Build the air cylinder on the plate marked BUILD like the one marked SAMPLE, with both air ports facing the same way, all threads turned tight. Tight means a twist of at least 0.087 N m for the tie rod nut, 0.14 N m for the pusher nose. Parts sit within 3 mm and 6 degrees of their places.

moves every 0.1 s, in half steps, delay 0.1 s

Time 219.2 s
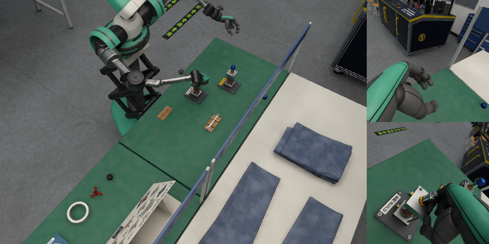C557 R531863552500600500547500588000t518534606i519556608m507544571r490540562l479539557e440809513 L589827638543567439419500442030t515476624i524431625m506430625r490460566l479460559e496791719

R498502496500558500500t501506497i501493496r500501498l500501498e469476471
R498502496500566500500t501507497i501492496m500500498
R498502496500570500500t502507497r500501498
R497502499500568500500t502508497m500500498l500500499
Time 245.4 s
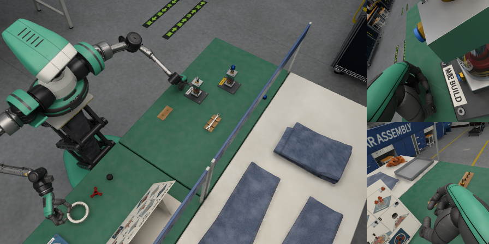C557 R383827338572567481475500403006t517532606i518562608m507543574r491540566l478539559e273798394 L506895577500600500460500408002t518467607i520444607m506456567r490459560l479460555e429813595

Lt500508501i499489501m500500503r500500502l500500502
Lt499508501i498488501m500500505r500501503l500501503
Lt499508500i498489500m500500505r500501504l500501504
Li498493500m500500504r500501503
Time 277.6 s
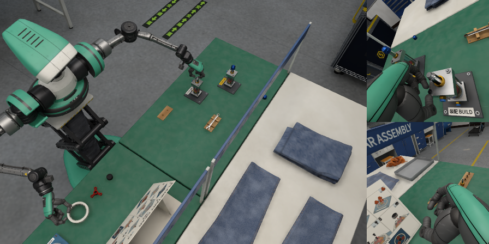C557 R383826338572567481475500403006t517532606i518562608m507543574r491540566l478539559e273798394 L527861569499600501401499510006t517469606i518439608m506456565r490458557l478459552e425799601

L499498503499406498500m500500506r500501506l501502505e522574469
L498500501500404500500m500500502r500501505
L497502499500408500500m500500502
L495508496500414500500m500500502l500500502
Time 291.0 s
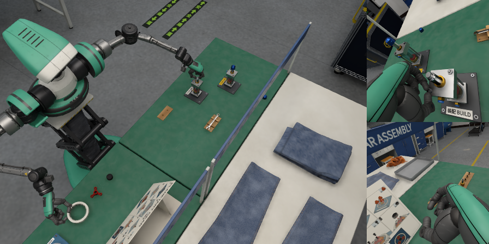C557 R383826339572567481475500403006t517532606i518562608m507543574r491540566l478539559e273798394 L528863569499600501402499518000t516464606i520445608m506455563r490459557l478459551e426803601

L500500496500570500500t503490495i501512494r500499499
L500500496500564500500t503489494
L497500495498550501500
L495500496498526501500
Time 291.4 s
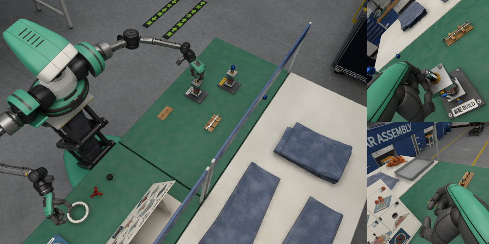C557 R384826339572567481475500403006t517532606i518562608m507543574r491540566l478539559e273798394 L529863569500600501419500558000t517464606i519447607m506455563r490458556l478458551e428812598

L495500496
L495500496501502502500
hold
hold
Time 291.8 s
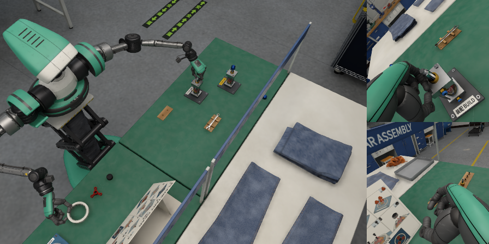C557 R384826339572567481475500403006t517532606i518562608m507543574r491540566l478539559e273798394 L529863569501600500426500568000t517464606i519447607m506455563r490457556l478458551e430815595

L494498496t502493496i501506496
L494496496501494502500t500499499i500501499
L495492498501472502500t500501500i500499500
L494488501500446500500t500502500i500499500
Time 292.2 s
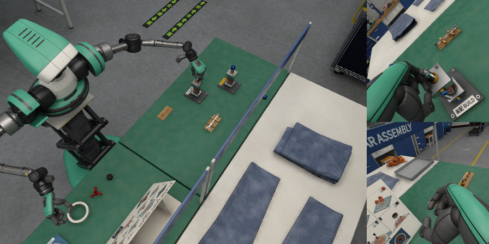C557 R384827339572567481475500403006t517532606i518562608m507543574r491540566l478539559e273798394 L529863569500600500424500564000t516464606i519446608m506455563r490457556l478458551e428813597

L494486501500430500500t501502500i500498500
L495492498498424501500t501503500i500498500
L497500499498420501500t500505501i499493500m500501503r500501502l500501502
L498502501500416500500t501502500m500501506r500501504l500501503
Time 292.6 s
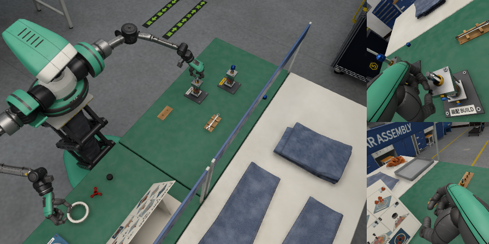C557 R383826338572567481475500403006t517532606i518562608m507543574r491540566l478539559e273798394 L528860569500600500402499518003t517467606i519443608m506455563r490458556l478458551e425800601

L499500503500410500500r500503505l501503504e510564484
L497498504500404500500m500500506r500501506l501501505
L496498502502402499500m500500506
L497502499502406499500r500499503l500501503
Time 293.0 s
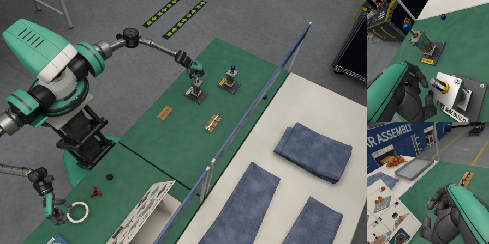C557 R383826339572567481475500403006t517532606i518562608m507543574r491540566l478539559e274798394 L527861570500600499412499452007t518469606i518438608m506456570r490460562l479461556e429815595

L497506495500414500500m500500503r500500502l500500502
L495510494501424502500r500500502l500500502
L495508494501446502500
L497504495501476502500
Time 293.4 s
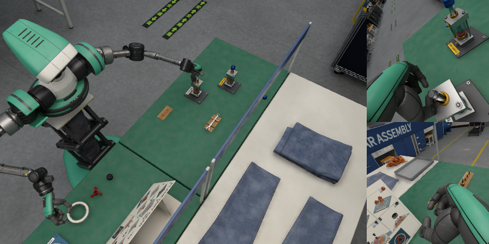C557 R383827338572567481475500403006t517532606i518562608m507543574r491540566l478539559e273798394 L527862569501600499455500411007t518469606i518437608m506456574r490460565l478461559e437824580

L497502499501494502500r500500501
hold
hold
Lt500495500i500505500
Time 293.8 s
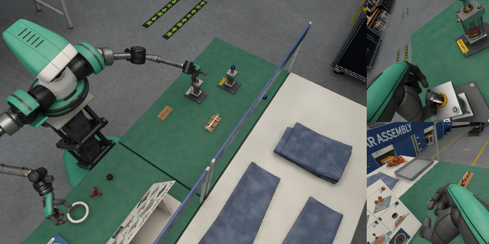C557 R383826338572567481475500403006t517532606i518562608m507543574r491540566l478539559e273798394 L526863569500600500460500408007t518469606i518437608m506456574r490460566l479461559e437824579

hold
Li501505500
Lt500502500i501505500
Li501505500
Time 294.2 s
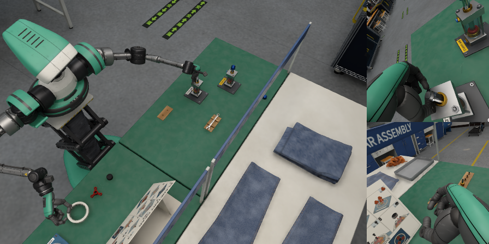C557 R383827338572567481475500403006t517532606i518562608m507543574r491540566l478539559e273798394 L526862568500600500460500408001t517466607i519443608m506456574r490460566l479461559e437824579

Lt500501499i500502499
Lt500496498i500503497m500500498r500500498l500500499
Lt501494497i501504496m500500497r500500497l501500497
L502500499500512500500m500500497
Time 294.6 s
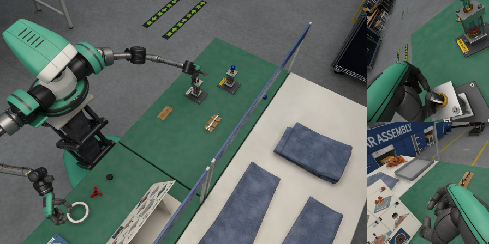C557 R383827338572567481475500403006t517532606i518562608m507543574r491540566l478539559e273798394 L526863569500600500460500408000t517466606i519445607m506456572r490459565l479461558e437824579

L503500501500534500500t501495498i501505498m500500497r500500497
L504500503500554500500t501494498i501507497m500500497r500500497l501500498
L505502502500566500500t501493497i501508496m500500497l500500498e468468561
L504502500500572500500m500500497r500500497l500500498
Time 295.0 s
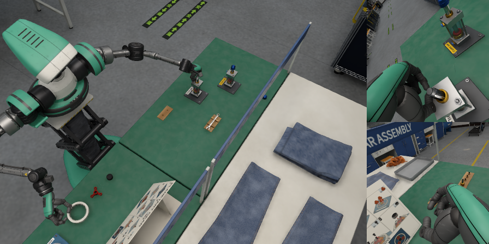C557 R383826338572567481475500403006t517532606i518562608m507543574r491540566l478539559e273798394 L527863569500600500430500428000t518465606i519445607m506456569r491460561l479461555e432821589

L503500501500578500500t500491496i501508495m500500497l500500498
L502500499499584503500t501490495i502509494m500500497r499500497l500499498
L502502499499586503500t501489495i502510494m500500497l500499498
L501502497498584501500i502511494r500499498
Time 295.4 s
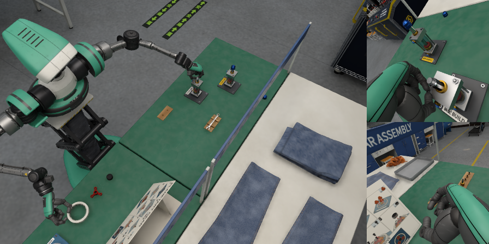C557 R383827339572567482475500403006t517532606i518562608m507543574r491540566l478539559e274798394 L527863569499600501402499481000t518464605i520445607m506456565r490460558l479460553e426808600

L503500496499580498500m500499498l500499499
L503500496499578498500r500499499l500499499e503490501
L502500499499574498500
L503500501498568501500
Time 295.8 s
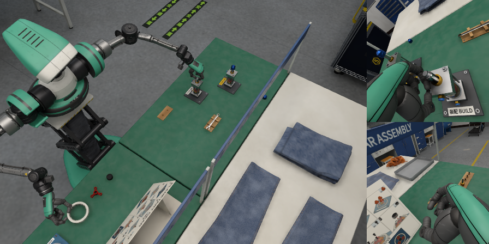C557 R383827338572567481475500403006t517532606i518562608m507543574r491540566l478539559e273798394 L528863569500600501408500539000t517464606i521445608m506455563r490459557l478459551e426805601

L503500501500562500500i500511493r500499499l500499499
L501502497499548498500
L499502498500524500500
Lt502491495i502509494r499499499
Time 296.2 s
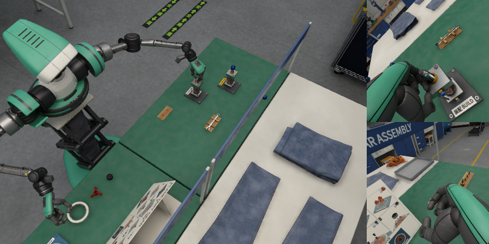C557 R383826338572567481475500403006t517532606i518562608m507543574r491540566l478539559e273798394 L528863568500600500426500567000t517464606i519445608m506455563r490458556l478458551e429815595

Lt502492496i502508495
Li502509494
Lt502491495i502510493
L500500500t501495498i501505497
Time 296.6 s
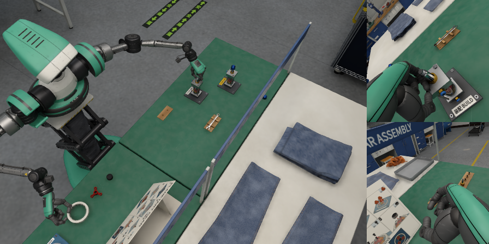C557 R383827338572567481475500403006t517532606i518562608m507543574r491540566l478539559e273798394 L528863568500600500426499567000t518464606i519445608m506455563r489457555l478458550e429815595

L500496500t499500500i499500500
L498492501500482500500t499501500i499499500
L497490504501456497500t500502500i500498500
L498490505502436499500t501503500i500498500
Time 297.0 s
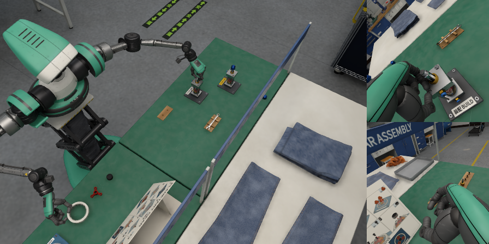C557 R384827338572567481475500403006t517532606i518562608m507543574r491540566l478539559e273798394 L528862569500600501416499555001t517465606i519443608m506455563r489457555l478458550e427811599

L498492501500426500500t500504500i499497499
L496496497498422501500i499494499m500501505r500501502l500501501
L496500497498418501500t500501501i499495500m500500506r500502506l501502505
L498500501499414498500m500500506r500501505l501502507
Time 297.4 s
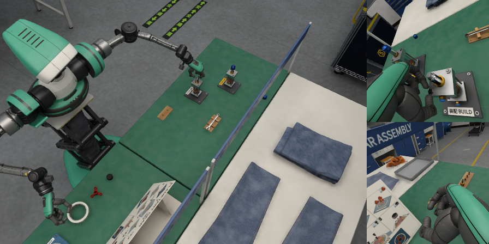C557 R383827338572567481475500403006t517532606i518562608m507543574r491540566l478539559e273798394 L527861569498600500400498501007t517469606i518438608m506456567r490459558l478459552e425802601

L500498504501406497500m500500506r500501507l500501504
L497498504502402499500m500501505l500500502
L496500497500406500500r500501504l500500502
L495504496500412500500
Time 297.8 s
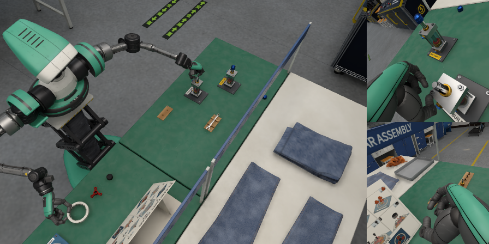C557 R383826339572567481475500403006t517532606i518562608m507543574r491540566l478539559e274798394 L527861570500600500423500436007t518469607i518437608m507457573r490460564l478460557e431819592

L495508494500420500500m500500501
L495510494501434502500l501500501
L497506495501464502500
L498502496501488502500
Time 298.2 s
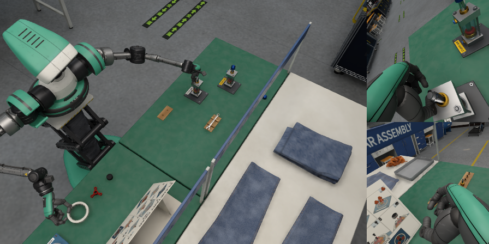C557 R383827338572567481475500403006t517532606i518562608m507543574r491540566l478539559e273798394 L526862569500600500458500409007t518469607i518437608m507457574r490460566l478460559e436825581

Ll500501501
hold
Lt500497500i501504500
Lt500495500i501505500
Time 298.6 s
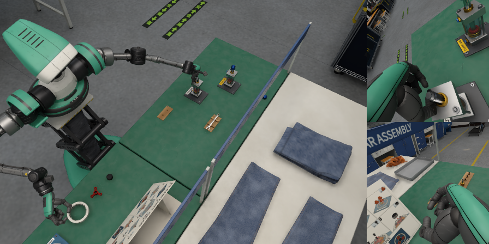C557 R383826338572567481475500403006t517532606i518562608m507543574r491540566l478539559e273798394 L526862569500600500460500408006t518468607i518437608m507457574r490460566l478461560e437825579

Li501505500
Lt499500500i500505500
Lt500503500i500505500
Li500505500
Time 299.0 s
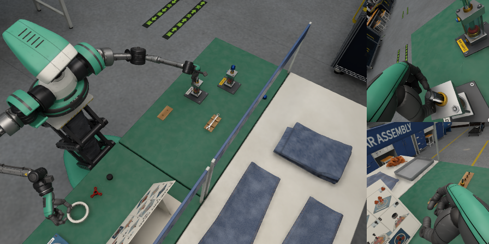C557 R383827338572567481475500403006t517532606i518562608m507543574r491540566l478539559e273798394 L526862568500600500460500408001t517466607i519443608m507457574r490460566l478461560e437825579

Lt501498498i501502498
Lt501492496i501506495m500500498r500499498l501500498
Lt501488494i502509493m500500497r500500497
Lt501490496i502508495m500500497l501499497
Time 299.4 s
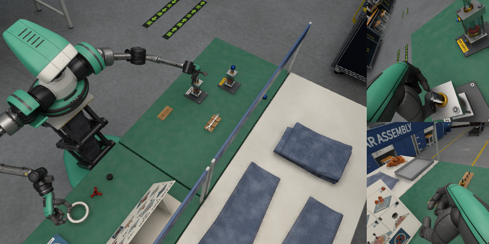C557 R383827338572567481475500403006t517532606i518562608m507543574r491540566l478539559e273798394 L526863569500600500460500408000t518466606i519445607m507457573r490460565l479461559e437825579

L500500500500506500500t501490495i502510494m500500497r500500497l501499497e497492508
L502500499500526500500t501489495i502511494m500500497r500500497
L504502500500548500500t501488494i500512493m500500497l500500498
L504502500500562500500t502490495i500510494m500500497r500499497l500500498
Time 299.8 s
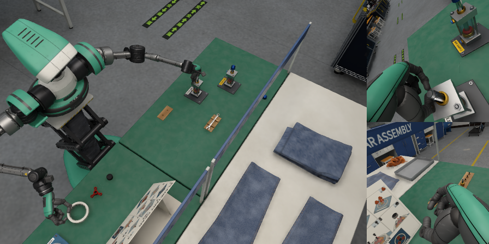C557 R383826339572567481475500403006t517532606i518562608m507543574r491540566l478539559e273798394 L526862569500600500449500414000t517465606i520445608m507457569r490460561l479460555e436824582

L504504500500570500500t502491496i502509495m500500497l500500498
L504504500498576501500t502490495i501510494m500500497r500499497l500499498
L504504498499580503500i500511494m500500497l500499498
L503504496501584502500t503488494i498512492r500499498l500499498e476424546
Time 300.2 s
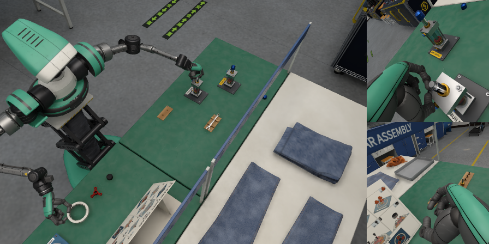C557 R383826339572567482475500403006t517532606i518562608m507543574r491540566l478539559e273798394 L527862570500600500412500453000t517465606i524446608m507457565r490459558l478459553e429817594

L502504495500586500500m500499498
L500504496498582501500r500499499l500499499
L501504497498578501500i502512492m500499499r500499499
L502502499500574500500
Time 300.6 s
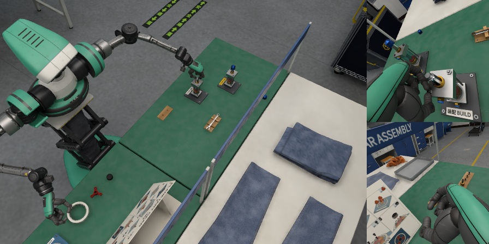C557 R383826339572567481475500403006t517532606i518562608m507543574r491540566l478539559e273798394 L528862569499600500402499520000t516465606i519444608m507456563r490458556l478458551e425802601

L502502499500570500500
L502502499500564500500
L501504497500556500500
L499504498500534500500
